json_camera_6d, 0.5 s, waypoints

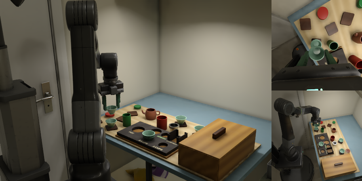R -116 77 1407, 0 93 36, 91 -15 39, 55. Base. Camera 641, -3 -95 -32
{"arm": {"position": [-0.116, 0.077, 1.407], "rotation": [-0.418, -0.329, 0.847, 0.909, -0.154, 0.388], "gripper": 0.055}, "base": [0.000, 0.000, 0.000]}

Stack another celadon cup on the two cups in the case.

{"arm": {"position": [0.033, 0.114, 1.275], "rotation": [-0.373, -0.333, 0.866, 0.928, -0.144, 0.344], "gripper": 0.049}, "base": [0.000, 0.000, 0.000]}
